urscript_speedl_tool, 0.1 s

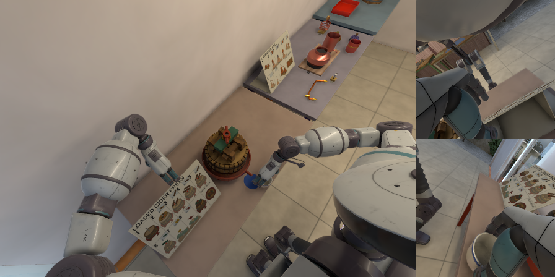R 251 1044 370, 0 100 -1, -83 -1 -55, 68, tips 21 13 153, 30 102 155, 6 101 154. L -232 752 297, 0 100 -1, -76 1 64, 61, tips 22 -17 153, 30 -99 155, 6 -99 155. Base. Camera 1104, -5 85 53, 100 6 0

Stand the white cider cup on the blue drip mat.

speedl(in_tool([-0.001, 0.009, 0.000, 0.00, 0.00, 0.00]), a=5) # right
rq_move(141) # right
set_thumb([0.000, 0.000, 0.000]) # right
set_index([0.000, 0.000, 0.000]) # right
set_middle([0.000, 0.000, 0.000]) # right
speedl(in_tool([0.000, 0.000, 0.000, 0.00, 0.00, 0.00]), a=5) # left
rq_move(123) # left
set_thumb([0.000, 0.000, 0.000]) # left
set_index([0.000, 0.000, 0.000]) # left
set_middle([0.000, 0.000, 0.000]) # left
set_base([0.000, 0.000, 0.00])
